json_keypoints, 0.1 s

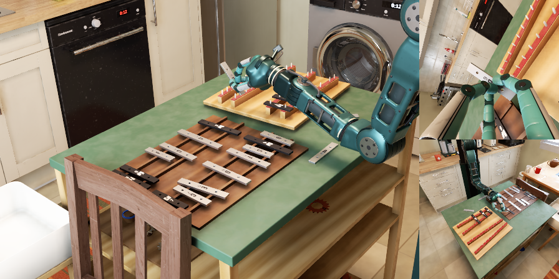R 654 149 127, 88 26 -39, -37 -12 -92, 11, tips 0 10 142, 14 8 152, -13 8 151. Base. Camera -758 879 802, 80 -36 -48, -43 -90 -5
{"arm": {"points": [547.4, 117.9, 173.5, 659.3, 150.5, 141.1, 647.8, 146.7, 112.3], "thumb": [0.0, 9.6, 142.4], "index": [14.3, 8.3, 152.0], "middle": [-13.5, 7.8, 151.5]}, "base": [0.0, 0.0, 0.000]}

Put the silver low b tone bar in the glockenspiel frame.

{"arm": {"points": [569.1, 95.2, 177.0, 675.0, 135.6, 136.4, 667.4, 132.1, 118.2], "thumb": [0.0, 10.2, 142.3], "index": [-9.0, -4.9, 136.3], "middle": [9.9, -5.8, 135.5]}, "base": [0.1, 0.0, 0.000]}
